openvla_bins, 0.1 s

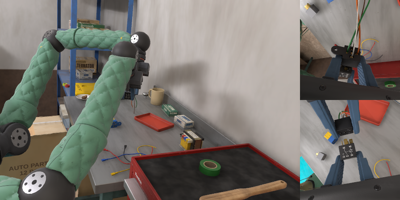R -86 -16 1076, -2 65 76, 98 15 -11, 27. L -74 -36 1134, -15 98 -11, 98 14 -10, 31. Camera 522, 11 -94 -31

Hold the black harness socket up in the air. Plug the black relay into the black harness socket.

128 128 129 128 128 128 0 128 128 128 128 128 128 48
